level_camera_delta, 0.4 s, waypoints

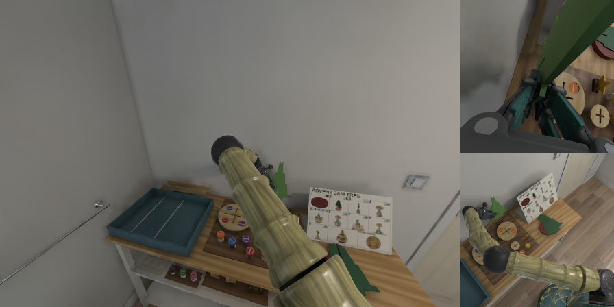R 275 623 855, 56 81 -17, -26 -2 -97, 6. Camera 828, 0 40 92, 100 0 0

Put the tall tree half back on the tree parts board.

R496547505501500501494
